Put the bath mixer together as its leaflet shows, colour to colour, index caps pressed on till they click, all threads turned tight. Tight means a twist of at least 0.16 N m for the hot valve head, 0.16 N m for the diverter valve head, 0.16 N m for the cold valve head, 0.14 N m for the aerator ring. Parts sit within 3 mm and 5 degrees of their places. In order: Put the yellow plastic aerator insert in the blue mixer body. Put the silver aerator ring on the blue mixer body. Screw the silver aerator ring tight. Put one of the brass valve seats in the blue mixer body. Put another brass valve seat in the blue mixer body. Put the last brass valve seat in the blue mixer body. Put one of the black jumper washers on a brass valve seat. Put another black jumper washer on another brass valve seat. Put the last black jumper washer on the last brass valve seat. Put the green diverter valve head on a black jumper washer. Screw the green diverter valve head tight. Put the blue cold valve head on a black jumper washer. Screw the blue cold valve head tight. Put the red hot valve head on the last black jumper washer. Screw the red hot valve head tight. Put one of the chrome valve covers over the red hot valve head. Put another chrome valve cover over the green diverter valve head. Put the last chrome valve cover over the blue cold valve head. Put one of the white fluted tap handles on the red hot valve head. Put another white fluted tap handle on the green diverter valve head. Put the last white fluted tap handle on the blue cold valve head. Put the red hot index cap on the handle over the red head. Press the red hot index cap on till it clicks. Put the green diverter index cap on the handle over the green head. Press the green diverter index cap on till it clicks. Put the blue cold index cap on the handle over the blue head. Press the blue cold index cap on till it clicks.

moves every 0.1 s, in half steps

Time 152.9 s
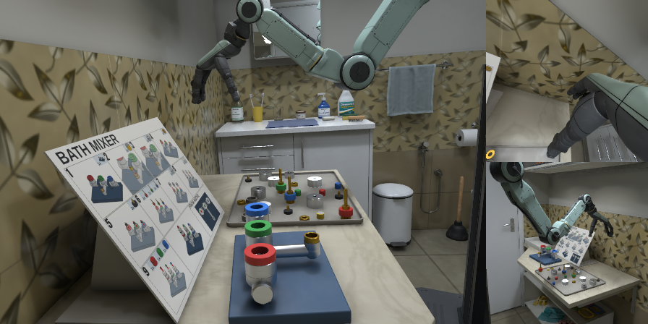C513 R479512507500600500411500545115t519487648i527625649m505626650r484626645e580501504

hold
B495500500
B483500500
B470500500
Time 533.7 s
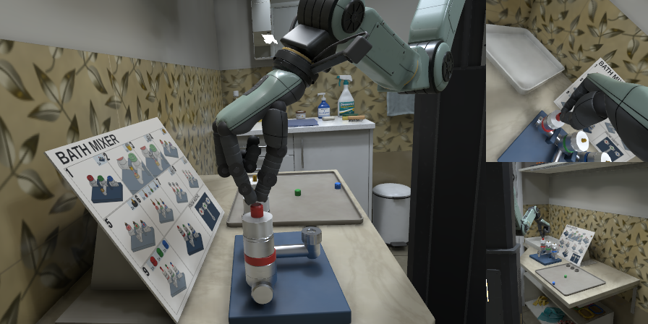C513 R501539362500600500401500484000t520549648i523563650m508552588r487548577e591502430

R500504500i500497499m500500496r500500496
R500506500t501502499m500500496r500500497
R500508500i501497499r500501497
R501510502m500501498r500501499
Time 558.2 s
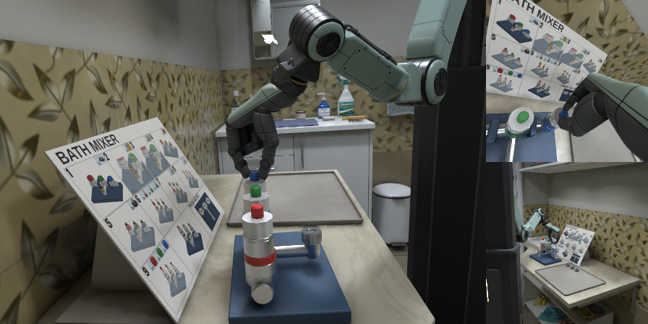C513 R502543407500600500417500556007t519538648i521573649m508554576r487552567e596509443

Rt500499500i499502500
hold
Ri500501500
Rt501498500i500502500m500499505r500498504
Ri500502500r500497507
R500498500t500498500i499502500m500499509r500497508
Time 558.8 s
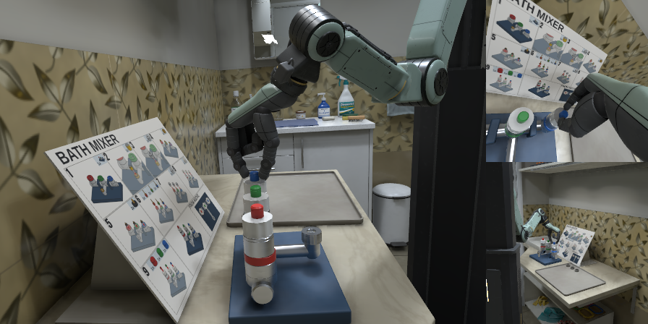C513 R502543407500600500417500556010t520535648i521577650m508553580r487549573e596509443

R500496500i500502500m500500505r500499507
R500486500t500499501m500501505r500500505
R500480500t500501501i500500501m500500506r500500504
R500480500t500504500i500497500
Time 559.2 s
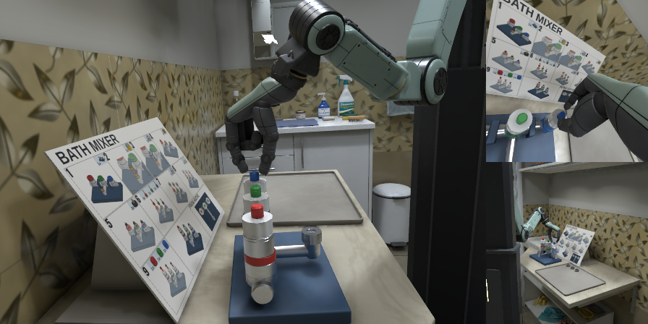C513 R502540407500600500417500556011t520535649i521579650m508553588r487549580e596509442

R500486500t500506500i500496500
R500492500t500505500i500495500
Rt500504500i500496500
Rt500504500i501495500
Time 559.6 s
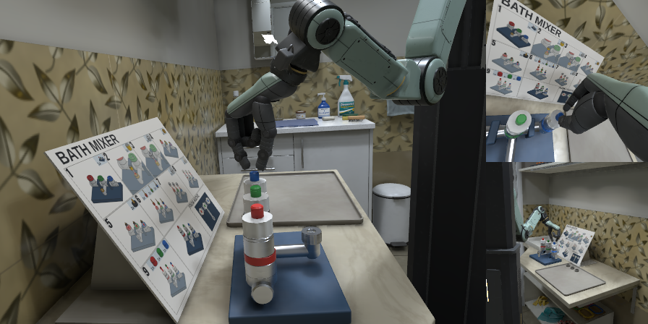C513 R502538407500600500417500556002t520541649i521573650m508552590r487549580e595509442

Rt500504500i501495500
Rt500504500i501495500
Rt499505500i500495500
Rt499505500i500495500
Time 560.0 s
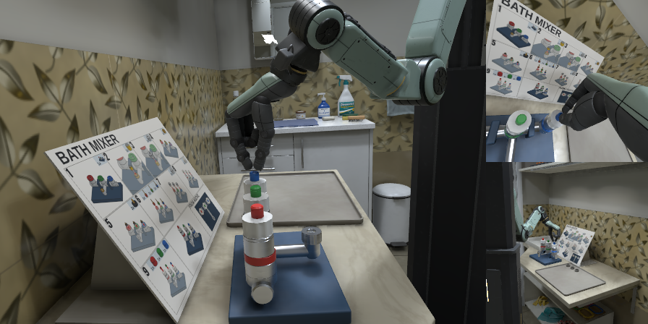C513 R502538407500600500417500556000t519547649i522567650m508552590r487549580e595509442

Rt500505500i501495500
Rt501503499i501496499m500500499r500500499
R500502500t501512496i502488496m500500497r500500497
R500504500t501514495i502486495m500499496r500500496
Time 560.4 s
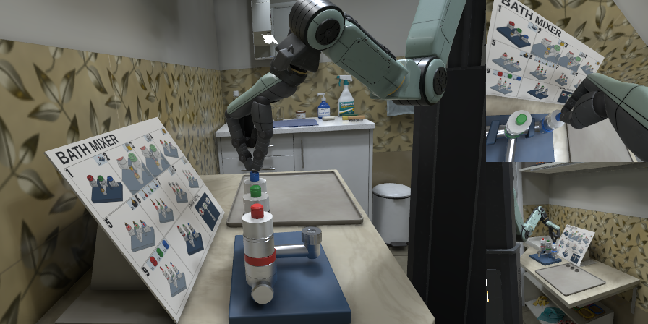C513 R502539407500600500417500556000t519549649i522563650m508552588r487549578e595509442

R500504500t500506498i500494498m500500496r500500496
R500504500t501504499i501497499m500500496r500500497
R500506500t501503499i501497499m500500496r500500497
R500508500m500500497r500501497
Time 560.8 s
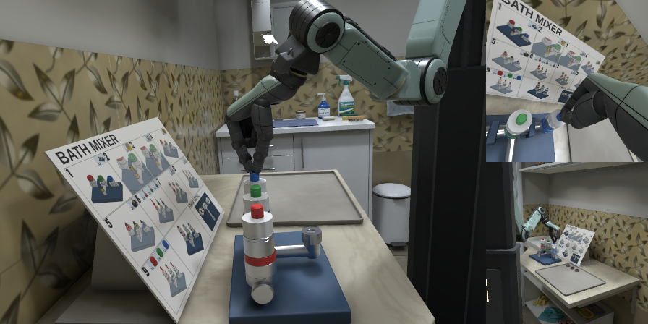C513 R502540407500600500417500556000t519549649i523564650m508552583r487549574e596509442

R502510499t501508497i501493497r500501499
R502514499t502517494i503483494r500501499
R500518500t503526489i504475489m500501498r500501498
R500522500i504474489m500500497r500501497
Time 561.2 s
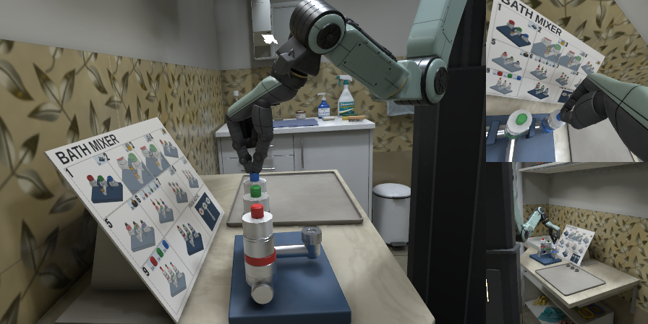C513 R502540407499600499417500556000t519550648i524562650m508553580r487550571e596509442

R502526499m500500496r500501497
R502528499m500501497r500501497
Rm500501498
Rm500501498
hold
R503522503t505525490i505477489
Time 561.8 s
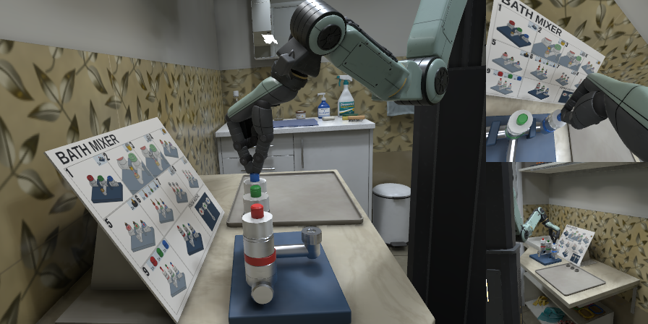C513 R502540406499600499417500556000t517550648i522562650m508554576r487551568e596509442

R511506506t504513494i502490495m500499503r500499502
R525488513t502491500i499509499m500498509r500497507
R545462524t502478501i498522500m500499508r500498509
R560438533i498519501m500500505
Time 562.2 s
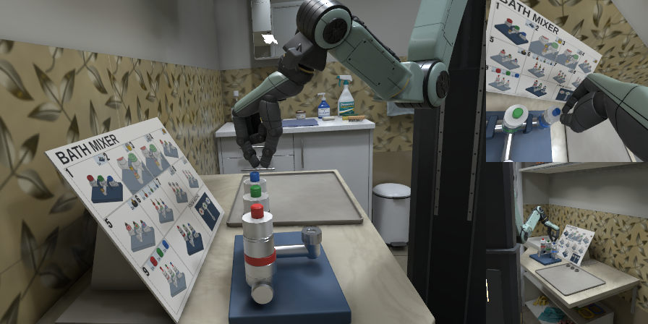C513 R507536409500600500417500556001t519542648i522571649m508552583r487549574e599511444

R564436534t500483501i498516501m500500503r500500505
R559446531m500500503
R545460524
R531470517m500500503
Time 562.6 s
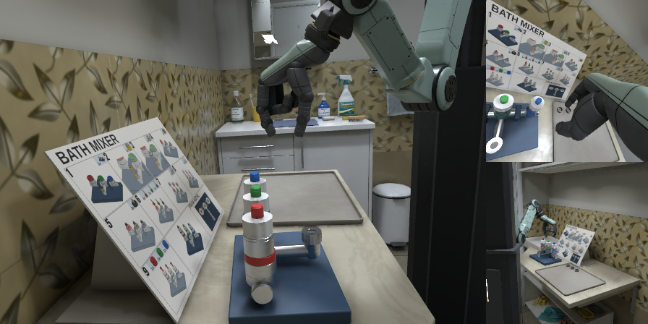C513 R519525416499600499417500556025t519526649i520587650m508552587r487549579e605514448

R519484509
R508494503
hold
hold
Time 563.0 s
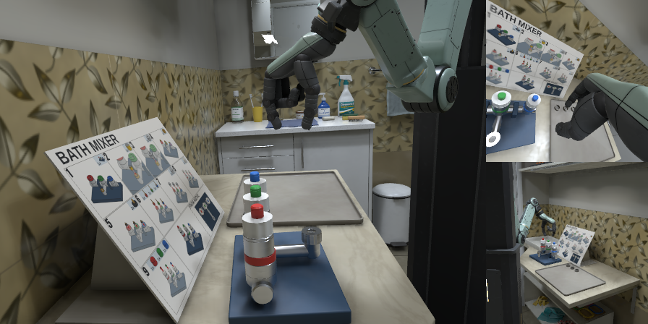C513 R522522417500600500417500556026t519525649i520587650m508552589r487549579e605514448

hold
hold
hold
hold
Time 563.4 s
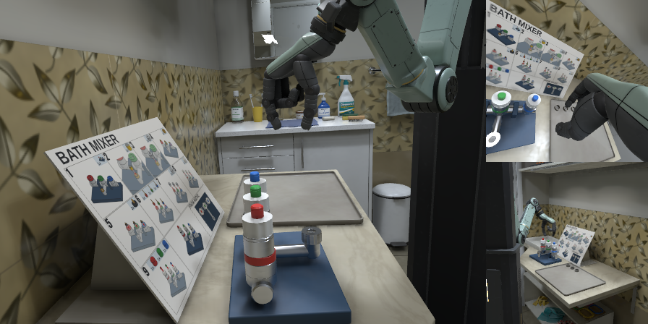C513 R522522417500600500417500556026t519525649i520587650m508552589r487549579e605514448

hold
hold
hold
hold
